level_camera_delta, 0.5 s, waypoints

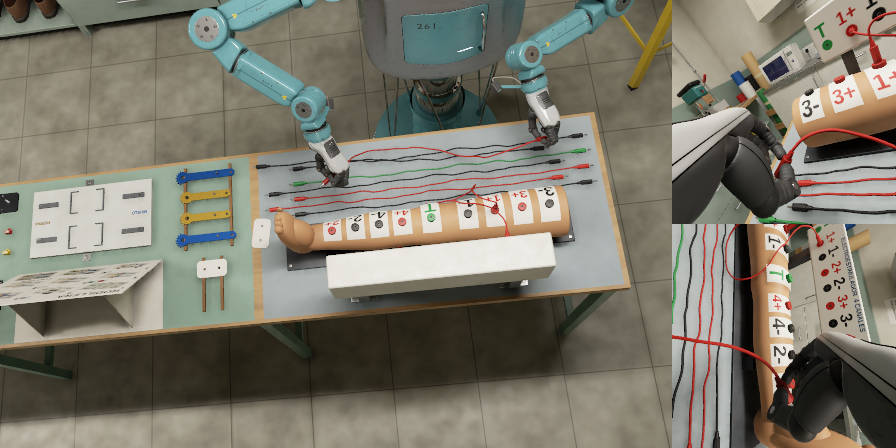R -234 1642 655, -32 91 -28, 71 3 -71, 1, tips 18 35 106, 18 58 108, 7 44 66. L 300 1687 751, 0 92 -39, -56 32 76, 1, tips 17 -35 106, 18 -58 107, 7 -45 65. Base. Camera 1808, -12 94 31, 99 13 0

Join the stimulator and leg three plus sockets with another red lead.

R612432423501452497499t500503499i500497499m500500499 L470441450462465542499t500497499i500503499m500500499 B500500500
